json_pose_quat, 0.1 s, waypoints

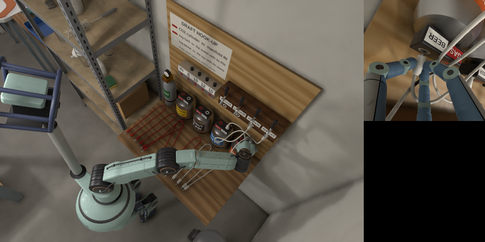R 649 -422 257, 76 19 -62, -20 98 5, 6, tips 0 -23 145, 4 2 147, -5 2 146. Base. Camera 4 -505 1444, 36 33 -87, 68 -74 0
{"arm": {"position": [0.649, -0.422, 0.257], "rotation": [0.430, -0.081, 0.897, 0.068], "gripper": 0.006, "thumb": [0.000, -0.023, 0.145], "index": [0.004, 0.002, 0.147], "middle": [-0.005, 0.002, 0.146]}, "base": [0.000, 0.000, 0.000]}

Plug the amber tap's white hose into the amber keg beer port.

{"arm": {"position": [0.650, -0.422, 0.243], "rotation": [0.427, -0.081, 0.898, 0.070], "gripper": 0.036, "thumb": [0.000, 0.005, 0.129], "index": [-0.031, -0.019, 0.109], "middle": [0.032, -0.018, 0.109]}}
